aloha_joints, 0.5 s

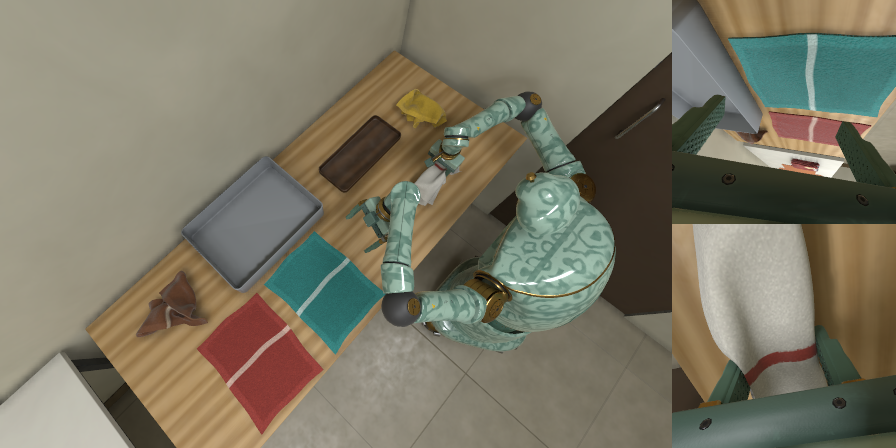R joints 127 26 -88 103 -116 116 -52, 536 -78 71, 0 0 -100, 100 2 0, 55. L joints 164 46 -119 111 -140 138 -108, 555 338 195, 23 56 -80, -95 31 -6, 110. Torso joints 89. Base. Camera 368 599 1180, 25 -22 -94, -71 -70 -2
[2.858, 0.802, -2.073, 1.942, -2.451, 2.409, -1.887, 1.00, 2.212, 0.451, -1.538, 1.804, -2.022, 2.031, -0.902, 0.50, 0.089, 0.000, 0.000, 0.000]

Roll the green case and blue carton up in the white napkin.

[2.856, 0.802, -2.073, 1.941, -2.451, 2.408, -1.888, 1.00, 2.211, 0.402, -1.544, 1.745, -2.024, 2.024, -0.910, 0.48, 0.089, -0.007, -0.014, 0.000]
